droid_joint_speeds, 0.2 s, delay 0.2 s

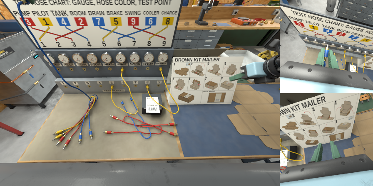R joints 109 82 -81 114 -104 70 -146, 501 -439 261, 57 1 -82, 0 -100 0, 26. L joints 141 50 -81 86 -95 96 -144, 553 340 526, 63 3 -78, 3 -100 -1, 14. Torso joints 477. Base. Head 0 47. Camera 144 0 548, 68 0 -73, 0 -100 0

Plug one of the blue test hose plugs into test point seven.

[0.00, 0.00, 0.00, -0.01, 0.00, 0.00, -0.01, 0.76, -0.07, 0.09, 0.03, 0.78, 0.04, 0.03, 0.68, 1.00, 0.000, 0.000, 0.000, 0.00, 0.00, 0.00]
